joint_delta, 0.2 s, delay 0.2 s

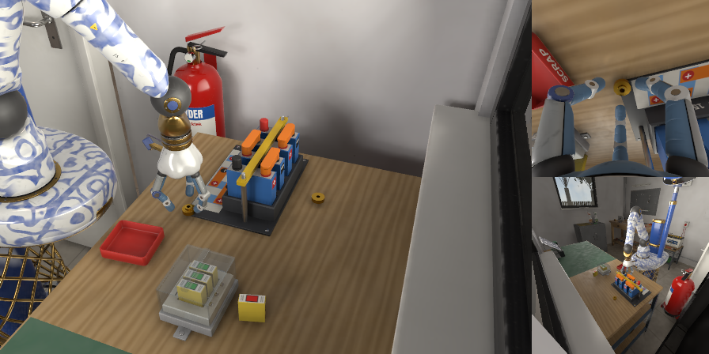R joints 14 24 32 127 -22 34 -10, 405 87 38, 0 1 -100, 72 69 1, 50, tips 0 -33 147, 29 16 147, -28 16 146. Torso joints 482. Base. Camera 825 -585 692, -26 75 -61, 94 33 0

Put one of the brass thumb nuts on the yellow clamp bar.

R493500493504492496508501t500500500i500500499m500500500 B500500500
